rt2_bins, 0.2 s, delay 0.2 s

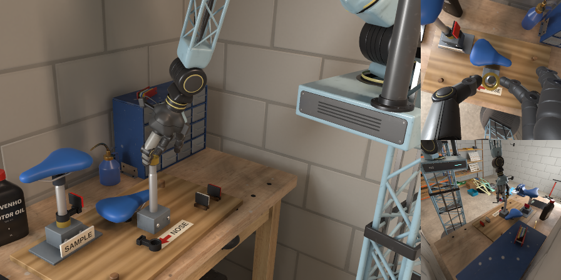R 505 448 262, 36 17 -92, 42 -91 0, 35, tips 0 -30 176, 30 101 173, 0 28 178, -30 102 173. Camera -490 1113 801, 69 -62 -38, -66 -75 3

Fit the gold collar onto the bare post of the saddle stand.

0 127 128 115 134 117 126 222 128 128 128 128 128 128 128 128 128 128 128 128
